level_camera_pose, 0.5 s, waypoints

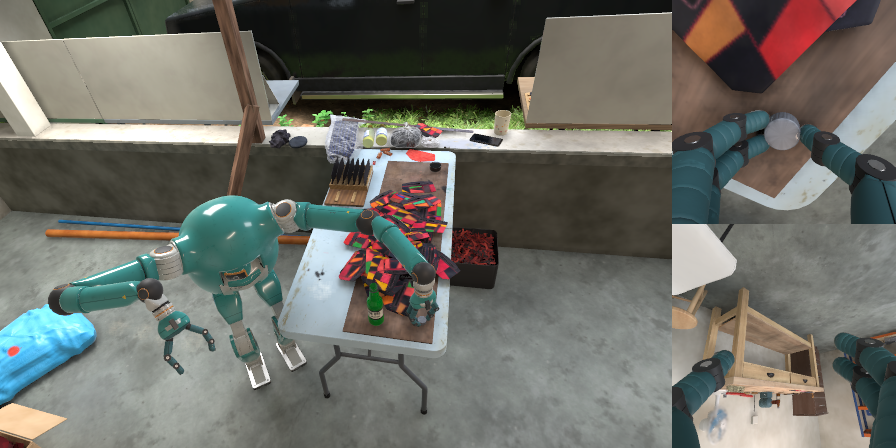R -531 1079 697, 47 71 -52, 74 0 67, 85, tips 0 -52 146, 12 50 147, -12 50 147. L 159 1288 930, 0 100 -1, 96 0 29, 24, tips 0 21 146, 12 -20 147, -12 -19 147. Base. Camera 1312, -7 66 75, 99 11 0
R367770424547571448574500567085t500500500i500500500m500500500 L540822482500600499596500529024t500500500i500500500m500500500 B500500500

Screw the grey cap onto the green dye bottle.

R367770424547571448574500567086i500501500 L540822482500600499596500529005t500470484i500523489m500523489
